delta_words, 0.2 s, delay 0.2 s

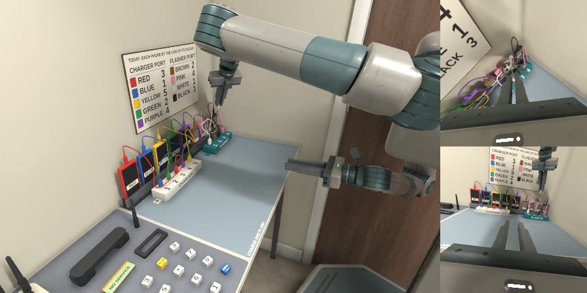R 238 456 735, -86 10 50, 50 -1 87, 26. L -10 337 1078, -20 87 45, 92 1 38, 8. Base. Camera 569, -1 46 89, 100 1 0

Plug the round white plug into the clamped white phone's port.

R right 0 L left 49 down 19 away 73 tipaway 23 ccw 1 tipleft 9 close 8 B500500500
